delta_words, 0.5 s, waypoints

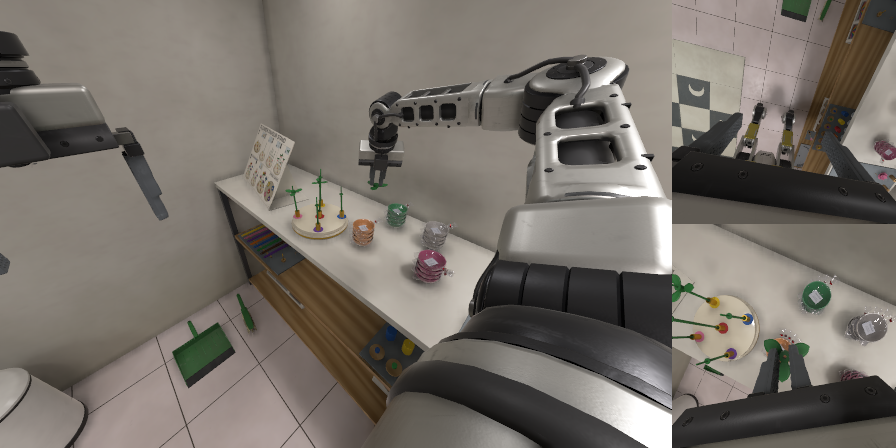R 119 273 614, 4 94 34, 99 0 -11, 15. L -247 132 179, 0 100 0, 71 0 71, 110. Base. Head -45 35. Camera 502, 0 57 82, 100 0 0

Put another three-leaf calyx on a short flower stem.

R right 1 tipaway 0 close 15 L right 1 near 1 tipaway 0 B572500499
